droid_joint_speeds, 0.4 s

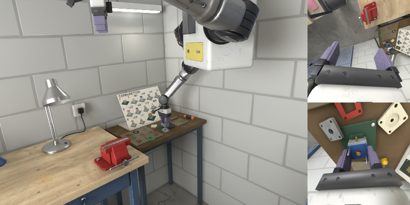R joints -39 52 0 71 69 -43 -54, 99 -631 45, 0 2 -100, 50 -87 -2, 45. L joints 112 13 -86 94 113 -97 84, 448 -30 691, 0 0 -100, 0 -100 0, 94. Torso joints 673. Base. Camera 385 841 618, -13 -95 -27, -99 16 -6

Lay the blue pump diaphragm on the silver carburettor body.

[0.00, 0.00, 0.00, 0.00, 0.00, 0.00, 0.00, 0.36, 0.00, 0.00, 0.00, 0.00, 0.00, 0.00, 0.00, 0.00, 0.000, 0.000, 0.000, 0.000]
